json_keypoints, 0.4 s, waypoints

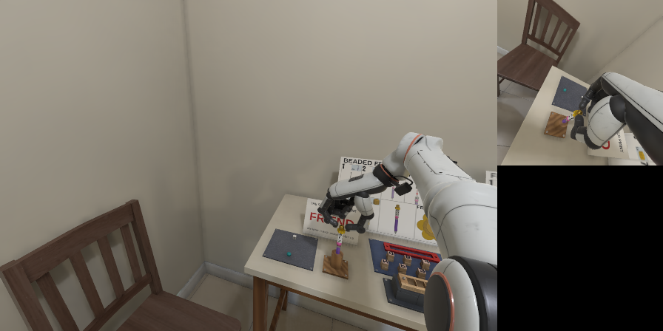R 609 -74 146, 1 -1 -100, 52 86 0, 6, tips 24 47 154, 25 87 157, 9 62 105, -14 57 94, -30 55 85. Base. Camera 34 163 540, 94 8 -32, 8 -100 0
{"arm": {"points": [607.5, -72.8, 266.4, 602.3, -84.7, 146.4, 615.6, -62.8, 146.4], "thumb": [23.9, 47.3, 154.2], "index": [25.0, 86.5, 156.9], "middle": [9.0, 61.9, 105.0], "ring": [-14.0, 57.1, 93.6], "little": [-30.0, 55.2, 84.6]}, "base": [0.0, 0.0, 0.000]}

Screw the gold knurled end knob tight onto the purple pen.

{"arm": {"points": [608.9, -72.1, 266.4, 608.6, -81.8, 146.4, 609.0, -61.8, 146.4], "thumb": [24.9, 52.3, 155.2], "index": [26.0, 80.4, 157.0], "middle": [8.9, 62.2, 105.3], "ring": [-14.1, 57.2, 93.6], "little": [-29.6, 55.1, 84.6]}, "base": [-0.3, 0.2, -0.001]}
